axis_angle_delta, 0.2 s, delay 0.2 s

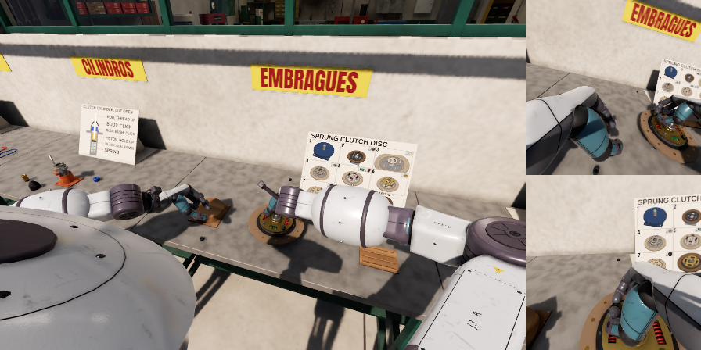R 790 -28 66, 16 53 -83, 95 -33 -3, 2, tips 24 41 133, 27 71 136, 8 56 79. L 668 181 120, 13 -69 -71, -98 -19 0, 15, tips 22 -34 153, 23 -83 155, 8 -55 92. Base. Camera 113 -175 704, 80 20 -57, 23 -97 -2

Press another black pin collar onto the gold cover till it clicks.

right position: 0.0 0.0 -1.4; rotation: 0.90 -0.44 -0.05 0.3; gripper: 0.0; thumb: 0.1 0.4 -0.1; index: 0.1 -0.5 -0.2; middle: 0.0 0.0 0.0
left position: 0.0 0.0 0.0; gripper: 1.4; thumb: 0.0 0.0 0.0; index: 0.0 0.0 0.0; middle: 0.0 0.0 0.0
